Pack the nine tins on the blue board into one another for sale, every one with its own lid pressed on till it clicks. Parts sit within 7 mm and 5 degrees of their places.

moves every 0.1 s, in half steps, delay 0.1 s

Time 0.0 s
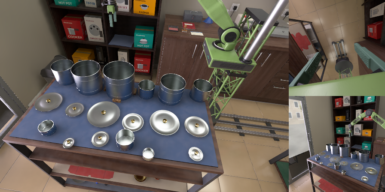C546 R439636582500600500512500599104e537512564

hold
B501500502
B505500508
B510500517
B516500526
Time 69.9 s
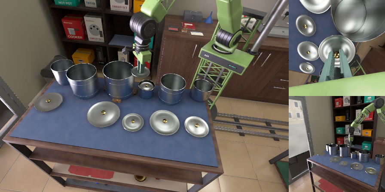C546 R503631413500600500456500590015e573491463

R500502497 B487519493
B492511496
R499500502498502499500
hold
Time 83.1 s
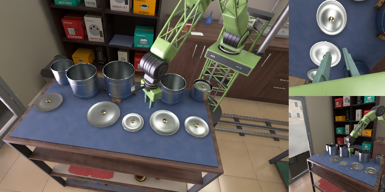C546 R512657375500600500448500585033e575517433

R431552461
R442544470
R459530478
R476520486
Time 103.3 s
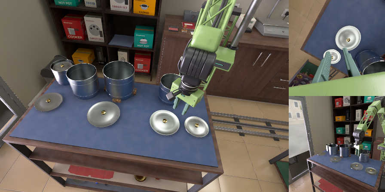C546 R549633349500600500427500568035e581492428

B497510513
hold
hold
hold
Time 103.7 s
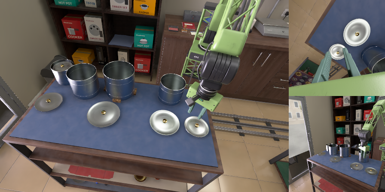C546 R559632345500600500424500565035e592491424

hold
hold
hold
R501494502
R505492504
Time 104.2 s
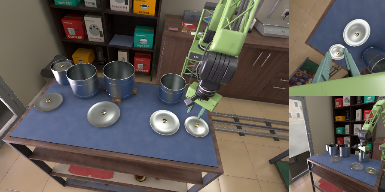C546 R559633345500600500424500565035e592491424

R513508508
R520530516
R529552522
R538568528
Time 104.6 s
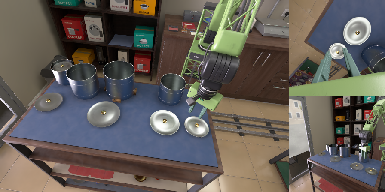C546 R561635347500600500424500565035e593491425

R543580532
R544582533
R544582533
R544584533
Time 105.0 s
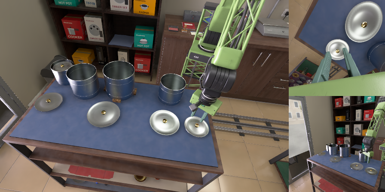C546 R570651354500600500424500565035e594495419

R539576529
R532562527
R524542518
R515526512
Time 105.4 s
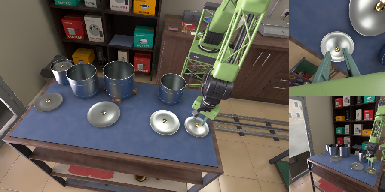C546 R578667360500600500424500565035e596502411

hold
R501504502
hold
hold
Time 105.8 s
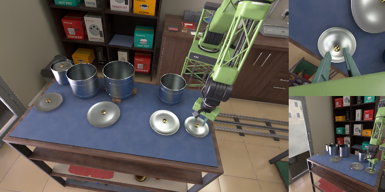C546 R580671362500600500424500565035e596503410

hold
hold
R499500498
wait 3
R500510500
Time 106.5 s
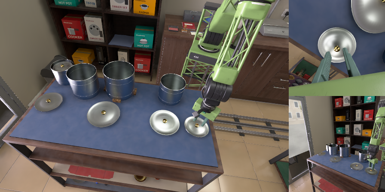C546 R580671362500600500424500565035e596503410

R498520501
R498530501
R500534500
R500532500
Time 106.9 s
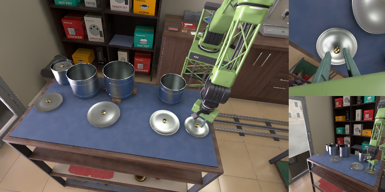C546 R580675362500600500424500565035e595506407

R500524500500500500485
R500514500
R500508500
R500504500
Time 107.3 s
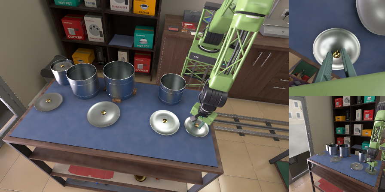C546 R580680362500600500424500565020e594510404

hold
R500500500500500500481
hold
hold
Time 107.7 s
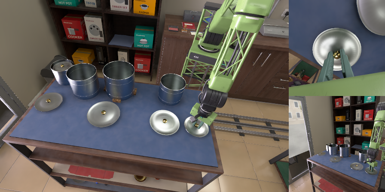C546 R580681362500600500424500565019e594510404

hold
hold
hold
R500490500
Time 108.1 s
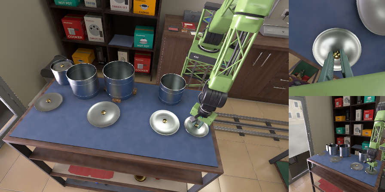C546 R580681362500600500424500565018e594510404

R499474498
R499450496
R498430487
R497416471
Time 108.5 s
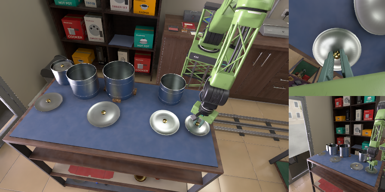C546 R580675361500600500424500565018e595506407

R494412456
R493412447
R491412443
R492414441
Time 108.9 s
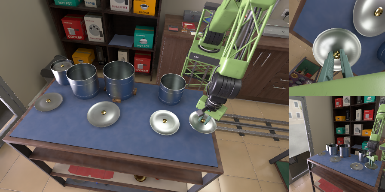C546 R579656353500600500424500565018e599497415

R492416441
R493424447
R493436454
R495454467
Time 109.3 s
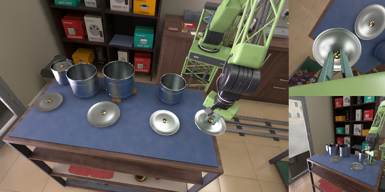C546 R577638340500600500424500565018e601493419

R498472482
R499488491
hold
R500500500
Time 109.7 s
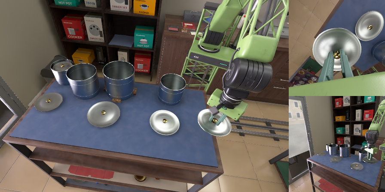C546 R577631336500600500424500565018e602492420

hold
B500499499
B501495493
B504487483
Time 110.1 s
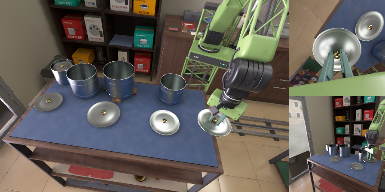C546 R576631336500600500424500565018e602492420

B508477470
B511467457
B514459446
B518453438
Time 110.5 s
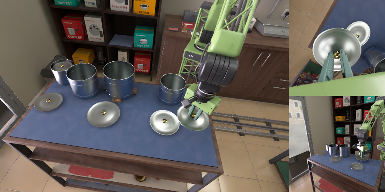C546 R550631343500600500430500572018e582492424

B523449432
B528447427
B531446424
B534448424
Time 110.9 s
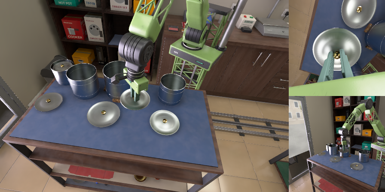C546 R487631366500600500446500584018e535492440

B536452426
B536457431
B535463437
B532469445
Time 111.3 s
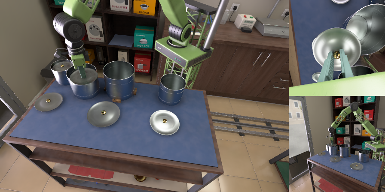C546 R423631401500600500466500594018e487492462

B527476454
B521483465
B513490478
B505496491
